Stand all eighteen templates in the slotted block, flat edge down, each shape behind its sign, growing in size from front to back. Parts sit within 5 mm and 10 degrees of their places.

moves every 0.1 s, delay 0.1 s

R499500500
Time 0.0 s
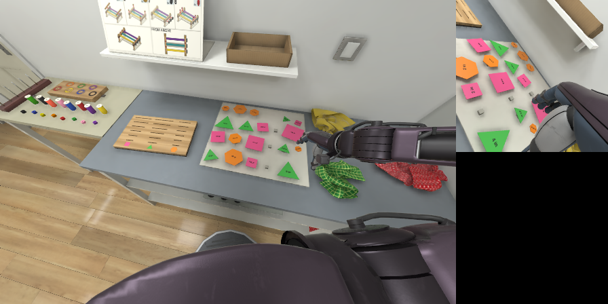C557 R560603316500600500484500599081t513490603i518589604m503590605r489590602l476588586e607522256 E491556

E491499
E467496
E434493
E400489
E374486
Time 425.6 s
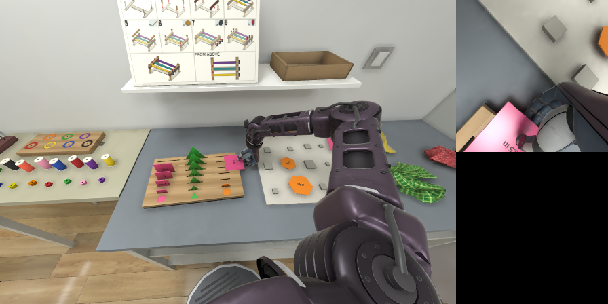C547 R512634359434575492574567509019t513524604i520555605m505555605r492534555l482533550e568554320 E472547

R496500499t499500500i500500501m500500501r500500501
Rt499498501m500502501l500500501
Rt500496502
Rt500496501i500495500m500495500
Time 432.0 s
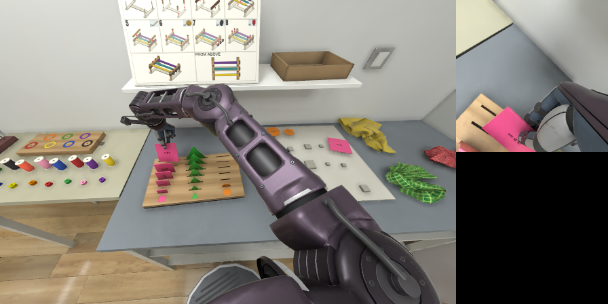C547 R433610359504595469495531595000t512528604i520540605m504539604r491536548l481535544e493546319 E472547

R488513500503493500500
R494506500
R498502499
hold
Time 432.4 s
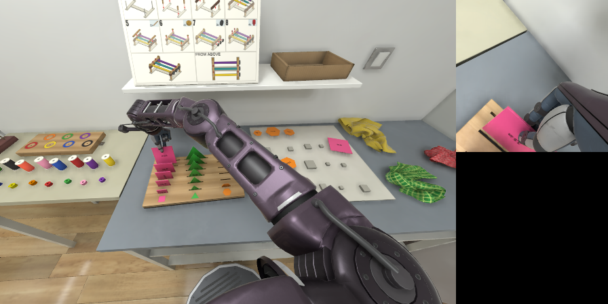C547 R429615360507596473486528595000t512528604i520540605m504539604r491536548l481535544e487552316 E472547

hold
hold
R501503499499498499500
R501506498497497498500
R501507498497498498500
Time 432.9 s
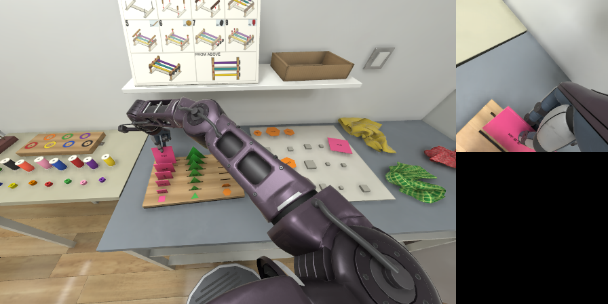C547 R429615360507596473486528595000t512528604i520540605m504539604r491536548l481535544e487552316 E472547

R501505499t500508498m500497498l501499500
R500503500e498509498
R500502499501500500500e502507501
R499501495506500501500e510499509
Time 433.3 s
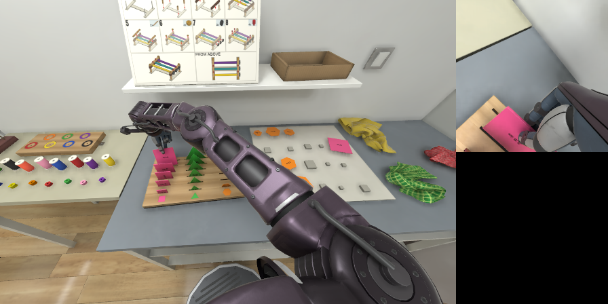C547 R429617360510595470484531594000t512528604i520540605m504539604r491536548l482535544e485555315 E472547

R499498490512500501500e518487512
R500498486516500502500
R501499485517500503500
R503502485517500504500
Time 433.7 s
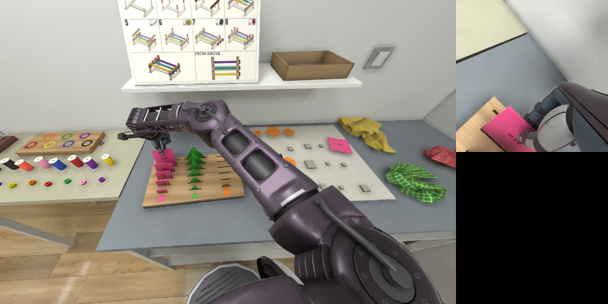C547 R429617358508598483484518597000t511528604i520540605m504539604r491536548l482534544e491552318 E472547

R504505486515500506500e513491506
R504506490509500506500e511499506
R503505495e509506505
Re506507503
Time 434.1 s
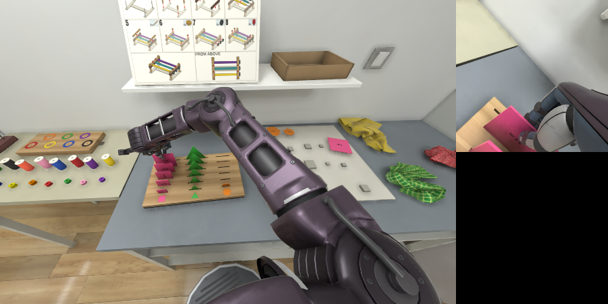C547 R430619354501600503484497599000t511528604i520540605m504540604r491536548l482534544e496548321 E472547

hold
R500499499500500501500
hold
Ri499498499
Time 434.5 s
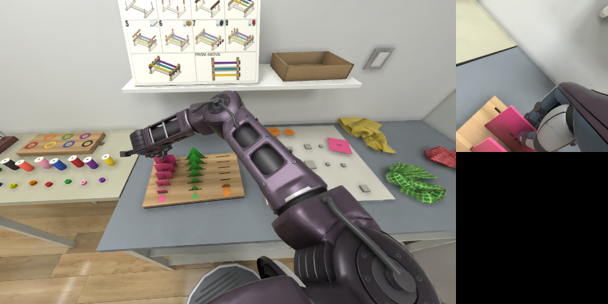C547 R430620353500600503484497599000t511528604i520541605m504540604r491536548l482534544e497550322 E472547

hold
Rt501504499i500499500m500498499
Rt500501500i501501500m500500501
Rt500498500i500503501m500502500
Rt500496500i501505501m500504500
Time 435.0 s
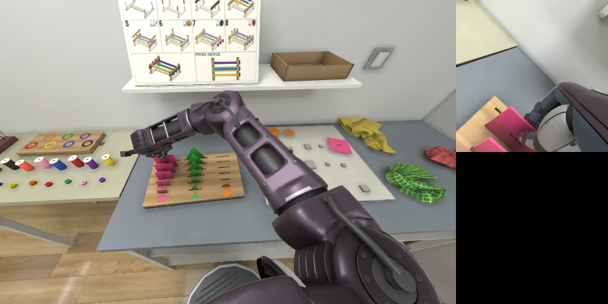C547 R430620353499600503484497599000t511527604i520540605m504540604r491536548l482534544e498550322 E472547

Rt500495500i501512501m500510500r500500501l500500501
Rt501496500i500513501r500498503l500500503
Rt501501500i500511500m501507501r501497503l500499502
Rt501504500i500504499m501504501r500499505l501498503
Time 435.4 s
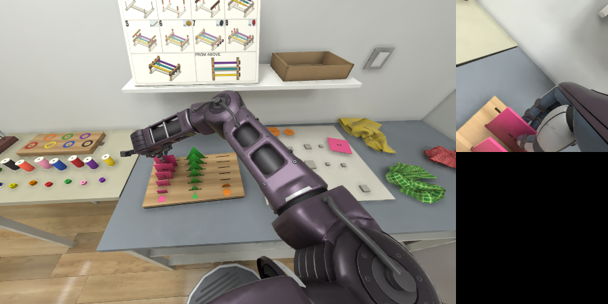C547 R430620353499600503484497599013t511523604i520548606m504548604r491535549l482534545e498550322 E472547

Rl501499503
R500499499l501499502
R500498499r500500502l500500501
R500496499l500500502
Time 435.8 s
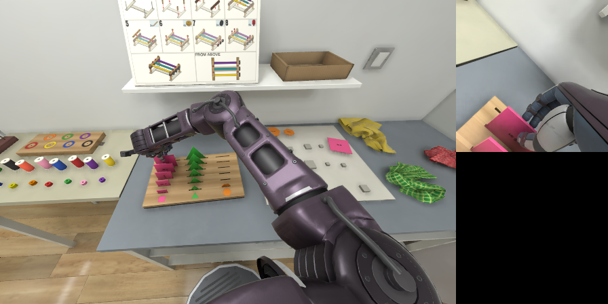C547 R430620353499600503484497599013t512526604i520552605m505552605r491534554l482533548e498550322 E472547

R500495499
R500494499r500500501
R499494499
R499495499
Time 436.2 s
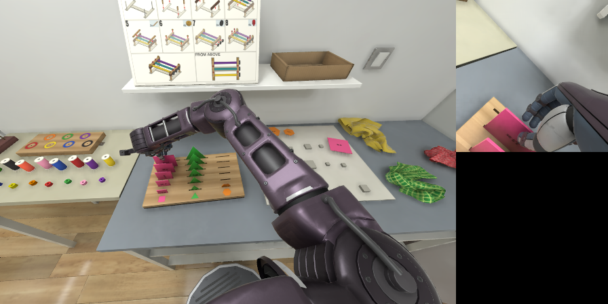C547 R430618353499600503484497599013t512526604i520552605m505552605r492534555l482533550e498549322 E472547

R501493500t500488500i500512500m500513500
R504490501t500483500i500517500m500518500
R511487505
R521486510
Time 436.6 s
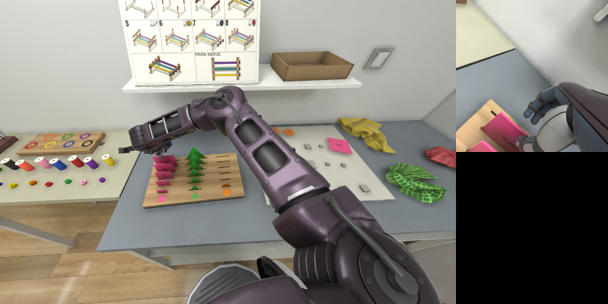C547 R431615354499600503484497599031t512518605i520561605m505562605r492534556l482533550e499548322 E472547

R532486516500501500500
R542489520
R548493523
R550496525500500499500
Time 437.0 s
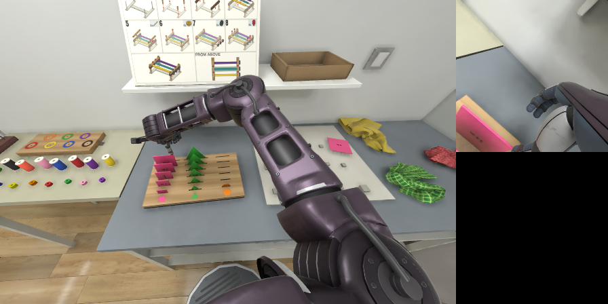C547 R442611360499600503484497599047t512510604i520569605m505570605r492534556l482533550e510543326 E472547

R550498525e542495505
R549501525e540498503
R550505524500501500500e540500501
R550508525
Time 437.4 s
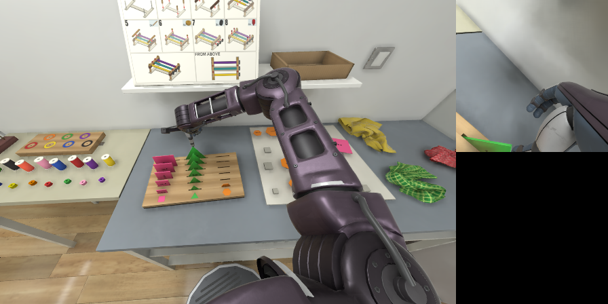C547 R462610370500600503484497599047t512509604i520569605m505570605r492534556l482533550e527541328 E472547

R550509525
R549510525e538517498
R550511524500501499500
R550511524
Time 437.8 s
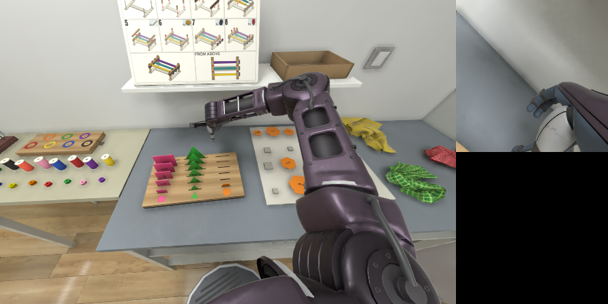C547 R482613381499600503485497599047t512509604i520569605m505570605r492534556l482533550e543544328 E472547

R549510524
R550510525
R550511525
R550511525
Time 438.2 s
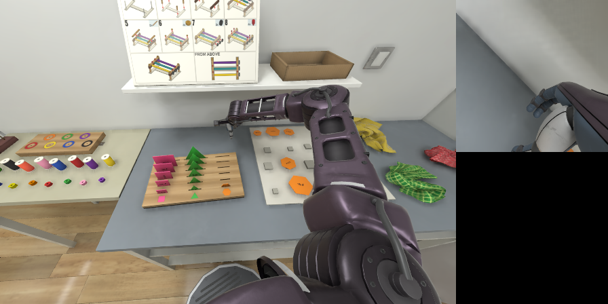C547 R502618391500600502486498599047t512509604i520569605m505570605r492534556l482533550e554549326 E472547

R549511524500501500500
R549510525
R547510524
R543510521
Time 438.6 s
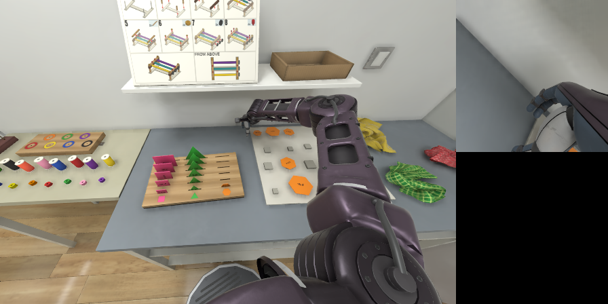C547 R522623401500600502487498599047t512509604i520569605m505570605r492534556l482533550e559554324 E472547

R534509516
R524507511
R514504506
R505501502
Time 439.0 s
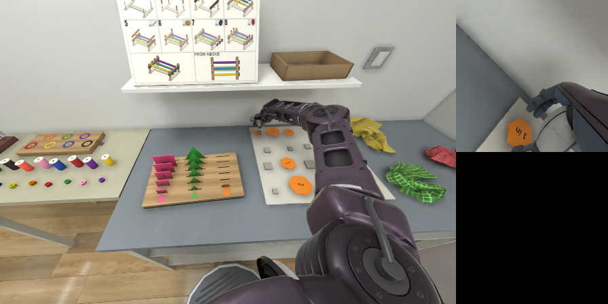C547 R536627409500600502487498599047t512509604i520569605m505570605r492534556l482533550e558560324 E472547

hold
R499499499
hold
hold
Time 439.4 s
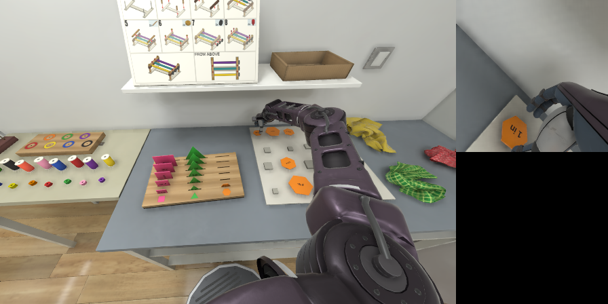C547 R538627410500600502487498599047t512509604i520569605m505570605r492534556l482533550e557561325 E472547

R499503498
R499507498500501500500
R499509499
R499509499
